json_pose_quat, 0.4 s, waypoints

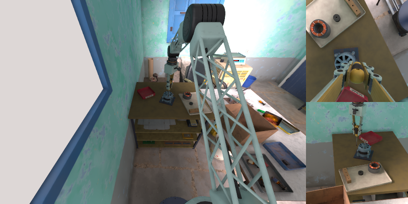R 990 57 238, 0 0 -100, -81 59 0, 29. Base. Camera 64 211 837, 75 1 -66, 1 -100 0
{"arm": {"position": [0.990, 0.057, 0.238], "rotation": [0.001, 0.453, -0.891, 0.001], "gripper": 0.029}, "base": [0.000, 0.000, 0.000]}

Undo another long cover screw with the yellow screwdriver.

{"arm": {"position": [0.996, 0.079, 0.239], "rotation": [0.000, 0.145, -0.989, -0.001], "gripper": 0.000}}
